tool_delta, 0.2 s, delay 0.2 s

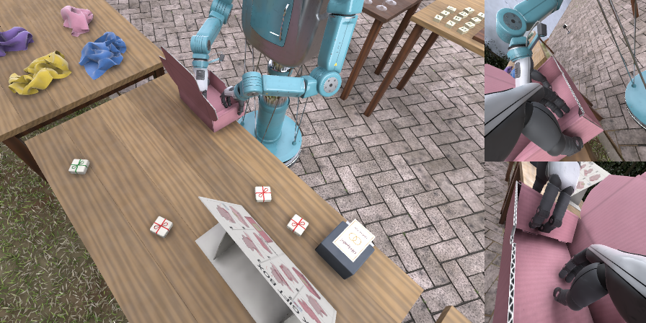R -127 873 891, 0 100 -4, -6 -4 -100, 21, tips 16 35 122, 22 69 125, 4 72 125. L 2 842 818, 2 100 -3, 71 -3 -71, 49, tips 15 -16 124, 21 -79 125, 4 -81 125. Base. Camera 1669, 4 83 55, 100 -4 0

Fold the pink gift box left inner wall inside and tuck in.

R501494513504500500520t500481503i500504500m500500500 L500506517503500500489t500494500i500505500m500505500 B500500500
